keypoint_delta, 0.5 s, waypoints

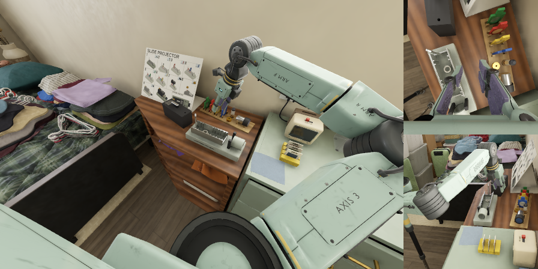R 75 344 499, -19 94 29, 77 -4 64, 34. Camera 1321, 0 72 69, 100 0 0

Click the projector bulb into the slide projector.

R551532559530487570554489510
